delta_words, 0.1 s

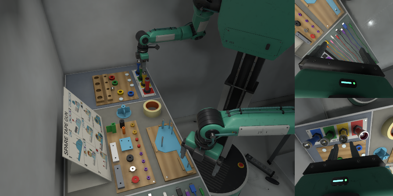R -22 782 1201, 1 100 0, 27 0 -96, 38. L 186 675 423, 0 100 0, 82 0 -57, 110. Base. Camera 929, 1 66 75, 100 -1 0

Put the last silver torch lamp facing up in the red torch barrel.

R left 41 up 3 near 12 L right 0 tipaway 0 B500500500
